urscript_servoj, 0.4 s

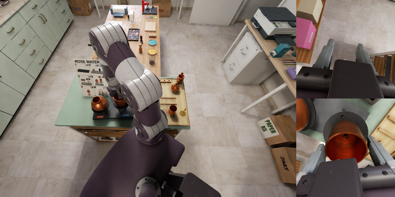R joints 18 16 39 105 -1 20 1, 364 -290 192, 0 0 -100, -32 -95 0, 94. L joints 35 3 48 126 0 -42 1, 355 393 244, 58 40 -71, 58 -82 1, 52. Torso joints 838. Base. Head -55 60. Camera -20 -55 877, 28 -41 -86, -82 -57 0
servoj([0.3210, 0.2797, 0.6726, 1.8395, -0.0091, 0.3446, 0.0119]) # right
rq_move(0) # right
servoj([0.6107, 0.0464, 0.8442, 2.1994, -0.0066, -0.7253, 0.0121]) # left
rq_move(115) # left
set_torso([0.838])
set_base([0.000, 0.000, 0.0000])
set_head([-0.9680, 1.0438])

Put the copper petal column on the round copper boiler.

servoj([0.3266, 0.2763, 0.6703, 1.8410, -0.0089, 0.3487, 0.0061]) # right
set_base([0.000, 0.000, -0.0005])
